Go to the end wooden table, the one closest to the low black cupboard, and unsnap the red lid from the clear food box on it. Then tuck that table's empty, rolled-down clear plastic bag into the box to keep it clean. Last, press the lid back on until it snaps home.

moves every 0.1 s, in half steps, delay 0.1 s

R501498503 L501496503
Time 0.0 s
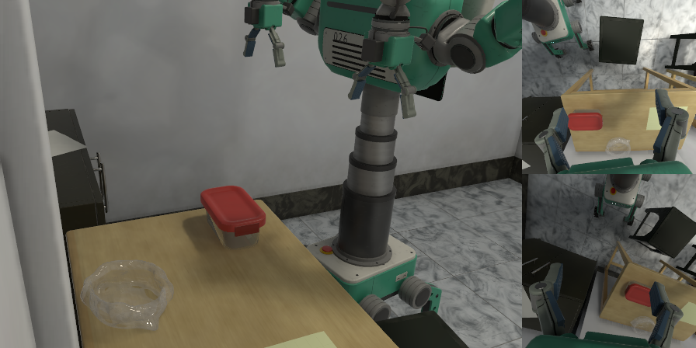C524 R503562556500600500555500416116e474498636 L556566476500600500555500417116e640501467

B505499494
B518498479
B534495462
B544493450
B545492449
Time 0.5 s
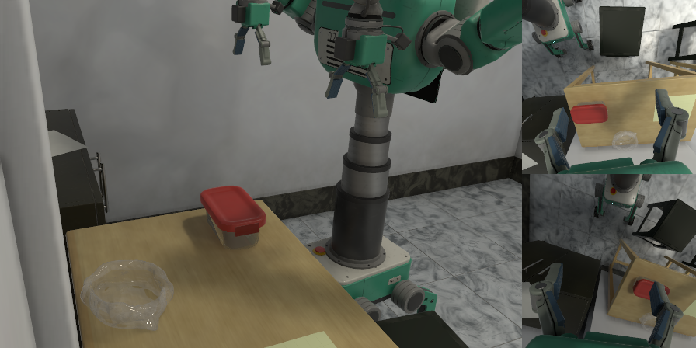C524 R492562559499600500549501413116e469498639 L539566474499600500549501413116e626501461

B537494458
B521497476
hold
hold
hold
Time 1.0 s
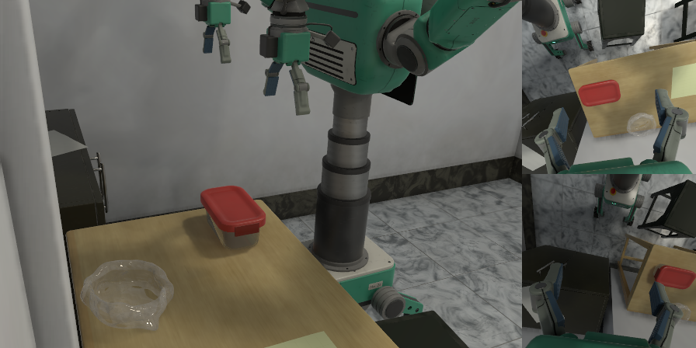C524 R475562565500600500540500408116e460498647 L514565476501600500540500408116e595501452

hold
hold
hold
hold
hold
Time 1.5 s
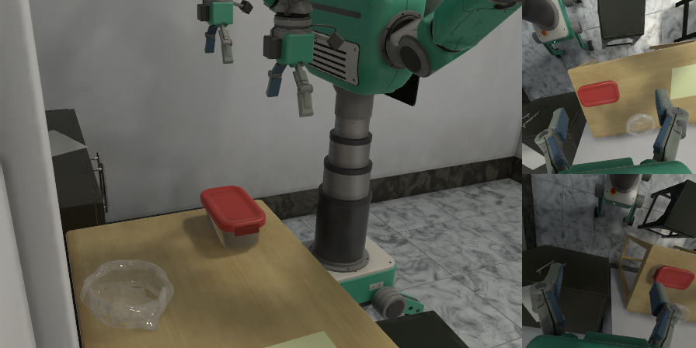C524 R476562564500600500540500408116e460498647 L514566475500600500540500408116e595501452

hold
hold
R501504496499504497500 L499502504500506500500
R503514488497510492500 L494508504500512500500
R502530475493520484500 L487520506500524500500
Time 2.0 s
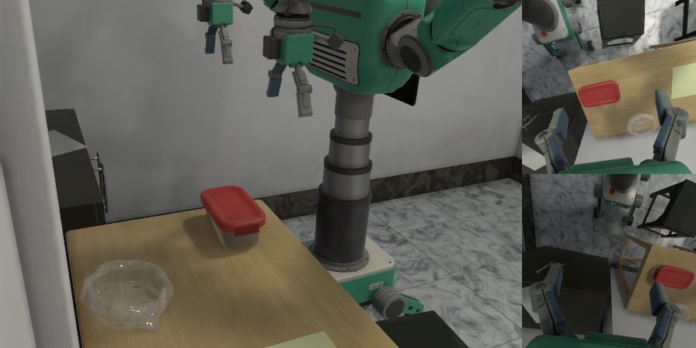C524 R476563563501600500538499408116e460498647 L514566475500600500538500407116e595501452

R502542464490530477500 L480530507500536500500
R503552454488538471500 L475538509500546500500
R503556450487540469500 L471542508500552500500
R505560446487542469500 L471546508499554502500e458522492
R505562444487544469500 L470546510499554502500
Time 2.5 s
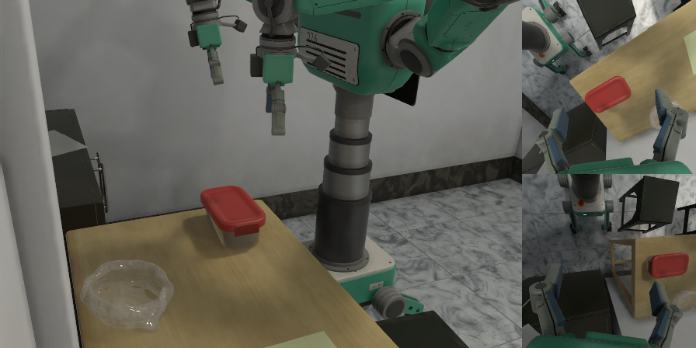C524 R476576552522597488508486401116e455509643 L508576476501600500502500400116e588503452

R504562443485544468500 L470548510499556502500
R504562443484544465500 L470546510499556502500
R504562443484546465500 L470546510500556500500
R504562443486546466500 L470546510500554500500e456526497
R502562442485544468500 L472546510499554502500
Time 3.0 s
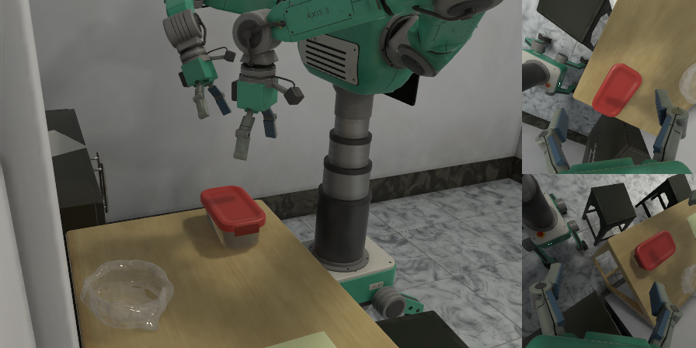C524 R477593536540585465464479409116e450527639 L500589478501600500453500411116e576507451

R502562442485544468500 L473546508499554502500
R502562442485546468500e498574488 L471544508499554502500
R504562443484546465500 L470544510500552500500
R503560445485544468500 L475542509502548501500
R500556446485544468500 L477534508501544503500
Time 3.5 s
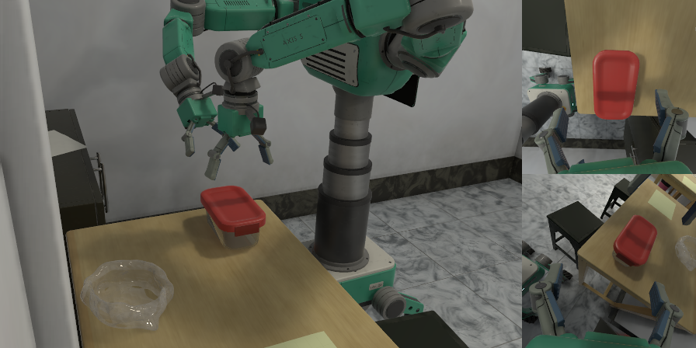C524 R477610521543566439427486433116e449546636 L492602480501600500418500443116e565513452

R501552449486540471500 L485524505499532502500
R503546456488536476500 L491514505499518502500
R502532468490526483500 L497504503500508500500
R501520481494518489500
R501508492
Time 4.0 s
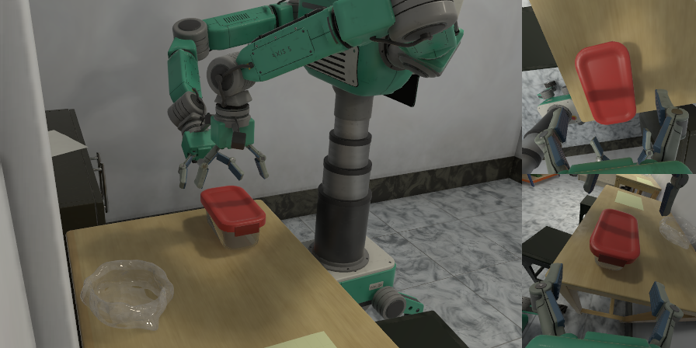C524 R477622509535551422409499458116e452563631 L489607481500600500408500461116e560516452

hold
L501496503
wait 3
R502494505 L500496504
R502492505 L502494505
hold
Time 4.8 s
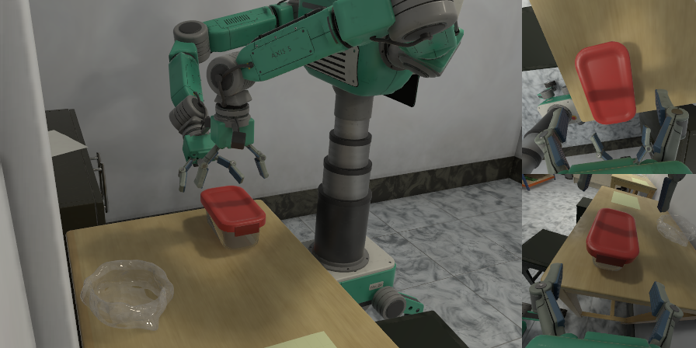C524 R477623509534550421408500461116e452564631 L489607481500600500408500461116e560516452

L503494503
hold
hold
R509508489498500499500 L500512504
R518520473 L500530504e486518497
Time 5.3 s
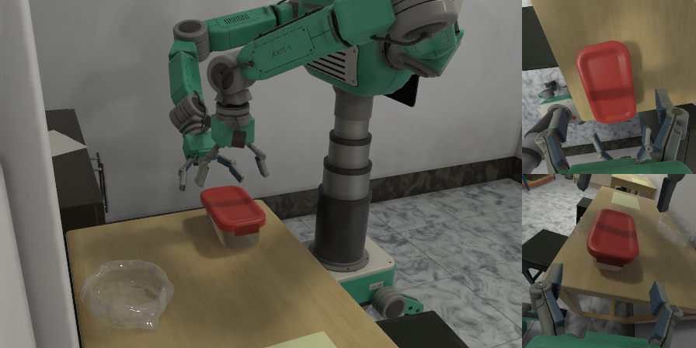C524 R477622509534550421408500461116e452564631 L489607481500600500408500461116e560516453

R526534457 L502548505e480528496
R528534447 L502554505499500502500e479530498
R529530449500502500500 L502550505e480528501
R522518455 L500540504e482524501
R517508464 L501528503
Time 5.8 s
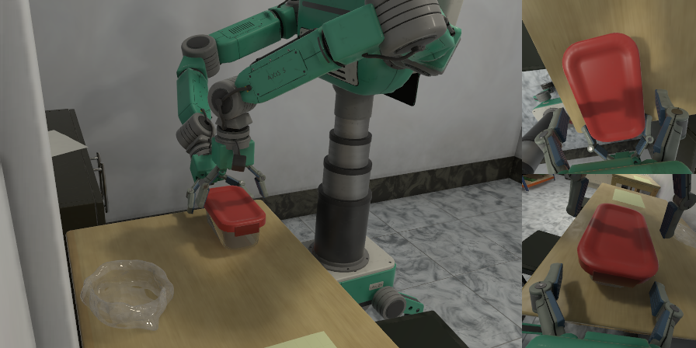C524 R483631496534550420408500461116e460573620 L489620482500600500408500461116e556521452

R515506474 L501518503
R510500487 L501508503
R503498497
hold
R501496503500500500460 L501496503500500500460
R501494503500500500460 L501496503500500500460
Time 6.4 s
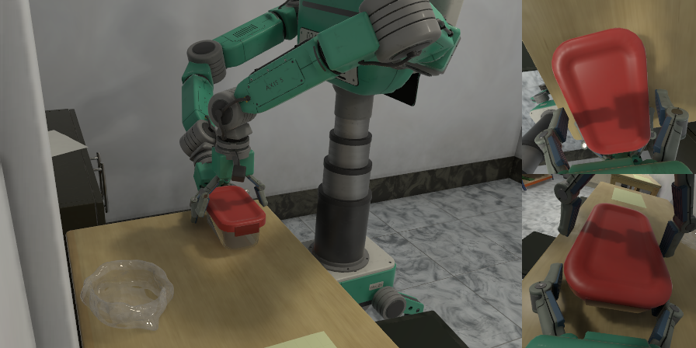C524 R485632491534550420408500461116e465575615 L489624482500600500408500461116e554524452

R501496503498500499460 L501496503498500499460
R501496503
L501496503500500500460
R501496503500500500460 L503496503500500500460
R503498503502500501460 L501498503500500500490
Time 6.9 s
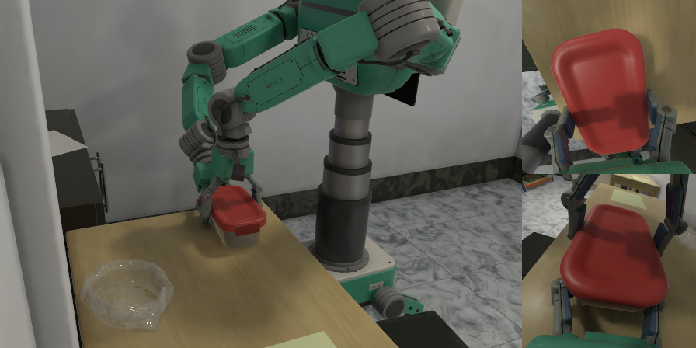C524 R485632491534549420408500461078e465576615 L489623482500600500408500461097e554524453

R503498503500500500490 L501498503500500500490
R503496503500500500490 L501498503500500500490
R503496503500500500490
hold
hold
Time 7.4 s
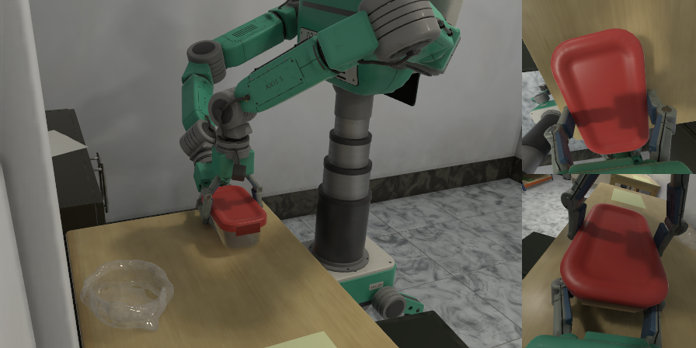C524 R485632491534550420408500461078e464575615 L489624482500600499408500461097e554523453

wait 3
L499492502
L499484502
L498466499
L493454495
L475460481
L453476468e483512504
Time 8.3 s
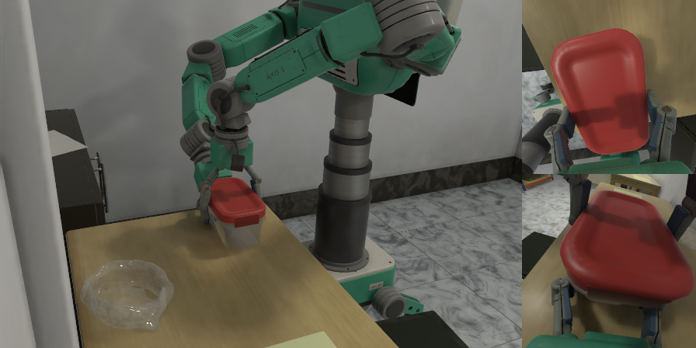C524 R485632491534550420408500461078e464575615 L488617481500600500408500461097e556521453

L428492460
L411502458
L404510459
L411520464e433550531
L433540473
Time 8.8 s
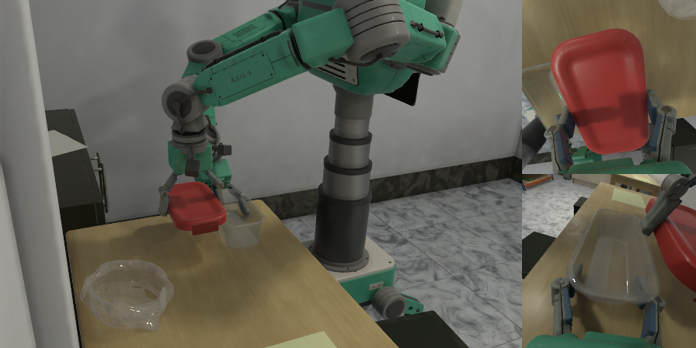C524 R485632491534550420408500461078e465575615 L467618470501600500408501461097e545525457

L457558483
L478562491
L491554496
L500536500
L502520501
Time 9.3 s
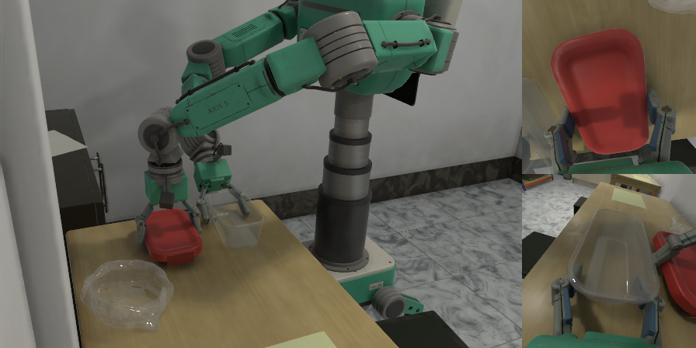C524 R485632491534550420408500461078e464575615 L459632466500600500408500461097e535537463

hold
L501500503
hold
hold
L501496503500500500518
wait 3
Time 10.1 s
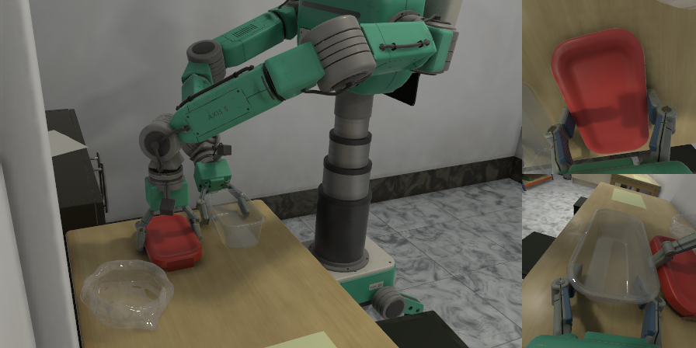C524 R485632491534550420408500461077e464575615 L459634466500600500408500461097e534539463

hold
hold
L503494503
L503478503
L501458498
L501436481
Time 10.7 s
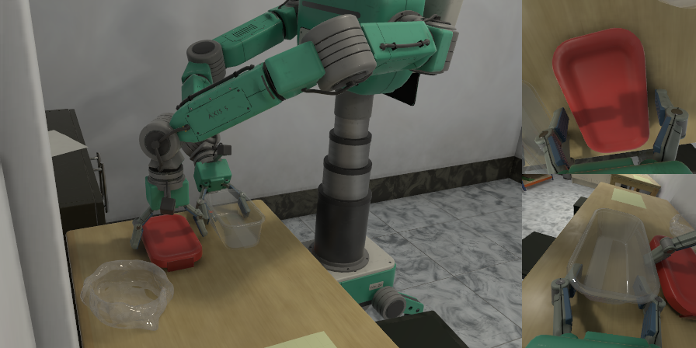C524 R485632491534550420408500461077e464575615 L459633466500600500408500461116e534538463

L500426461e517482490
L499426437e517488490
L499436422499500502500e515496491
L497452406498500506500e510508491
L496468397496500511500e506518490
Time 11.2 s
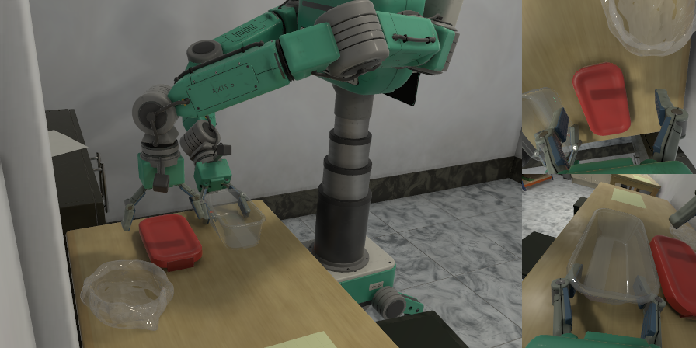C524 R485632491534550420408500461077e465575615 L458616454499600500408499461116e539532460

L497484391493500512500e507528492
L498490393492500514500e502530494
L498492413493500512500
L499492439494500509500
L499494471496500505500
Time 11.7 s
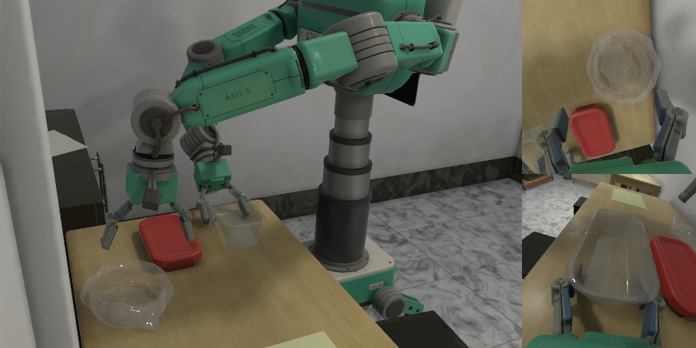C524 R485632491534550420408500461077e464575615 L457612428489599496408489461116e541536457

hold
L503496503
hold
L503498503
L500512506
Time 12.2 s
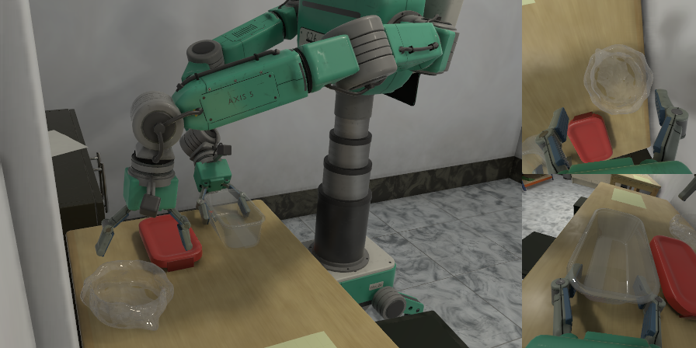C524 R485632491534550420408500461077e464575615 L457612423487599494409486462116e541537457

L499530508
L498550510
L498560510
L501560509
L502550505
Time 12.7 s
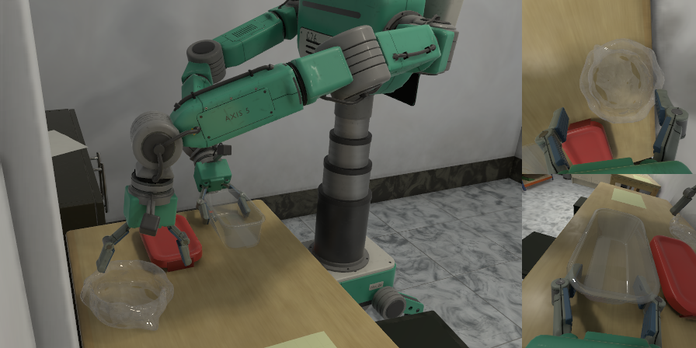C524 R485632491534550420408500461077e464575615 L456622425488599494409486462116e539543459

L503536503
L502526505499500502500
L503512503
L503502503
hold
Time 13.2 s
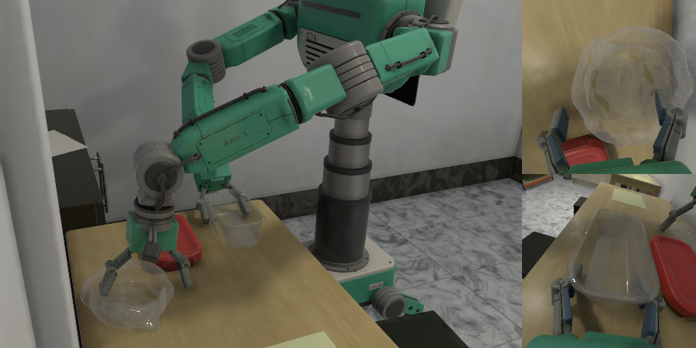C524 R485632491534550420408500461077e464575615 L456632425487599494409486461116e537548460

L503494503500500500460
L503494503500500500460
L503494503500500500460
hold
L502496505500500500460
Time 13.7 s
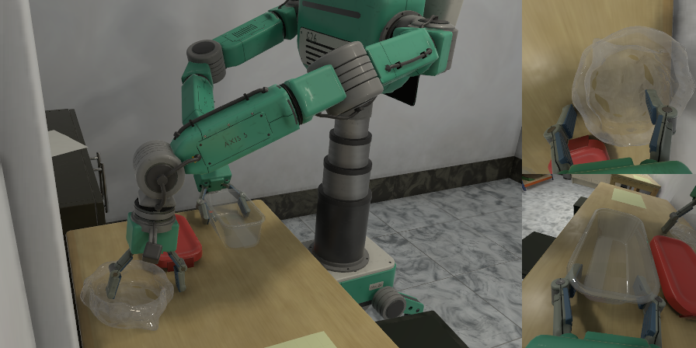C524 R485632491534550420408500461077e464575615 L456632425487599494409486461086e537548460

L503496503500500500460
L503496503500500500460
L503494503500500500460
L503494503500500500466
hold
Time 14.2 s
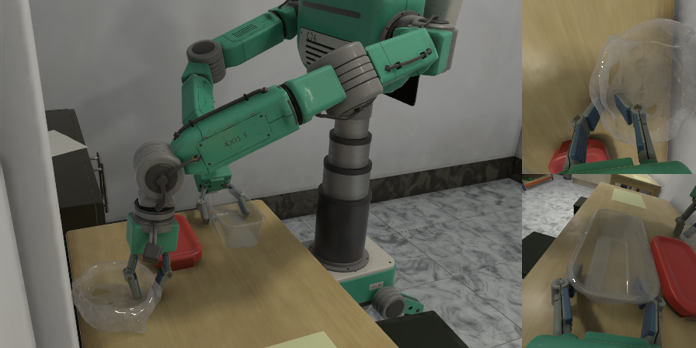C524 R485632491534550420408500461077e464575615 L456632425487599495409486461009e537548460

L501496503
hold
L502496505
hold
hold
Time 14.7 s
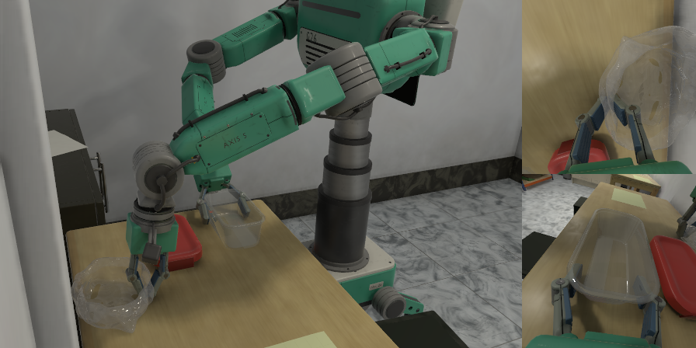C524 R485632491534550420408500461077e464575615 L456632425487599495409486461002e537549460

hold
hold
hold
L503494503
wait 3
L507478509
L513458516e519480484
L522432526
L530418538501500496500
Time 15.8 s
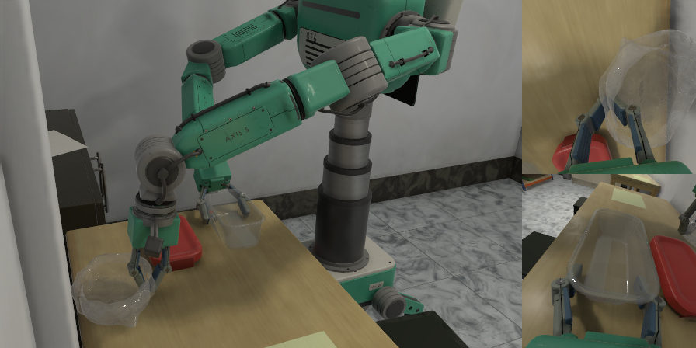C524 R485632491534550420408500461077e464575615 L457628426487599494409486461002e540545458

L540410551504500491500
L550412563506500485500
L556416570507500483500
L556422574507498483500
L556438581507498481500e525464497
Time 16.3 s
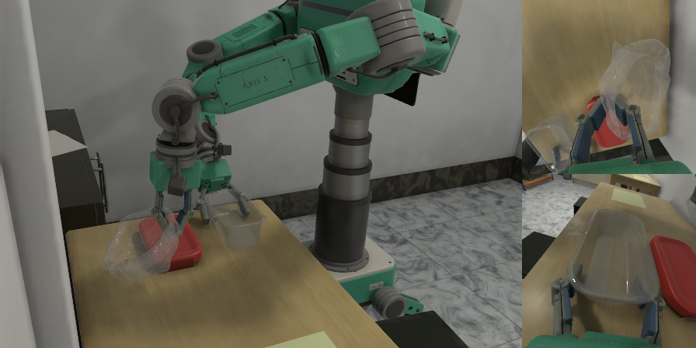C524 R485632491534550420408500461077e464575615 L467608439494600497408493461002e551528453

L555454589507500481500e518474499
L554466595509500482500e513478501
L555472600509500482500e507478503
L554476602507500481500e502482505
L555476600507500481500
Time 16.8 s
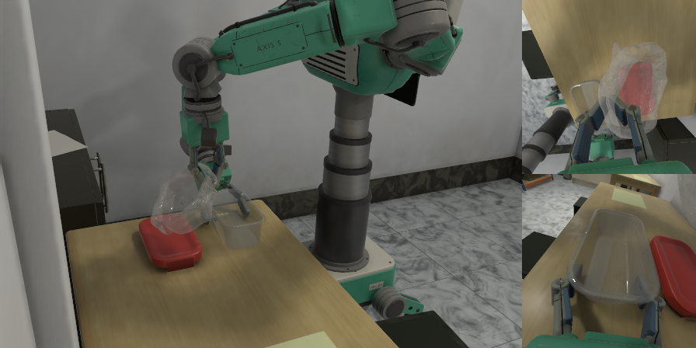C524 R485632491534550420408500461077e464575615 L481597461508600503408508461002e558518452

L561480596509500484500
L570486589508500486500
L579498571e530498489
L582512553502500494500
L565532533
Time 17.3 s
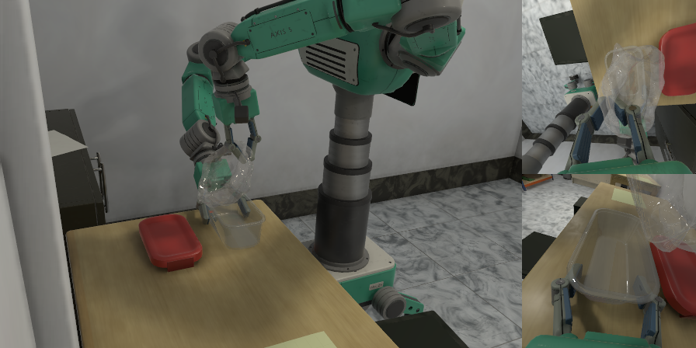C524 R485632491534550420408500461077e465575615 L497594483519598507410520461002e563513452

L538544518
L518544509
L507532505
L502516505
hold
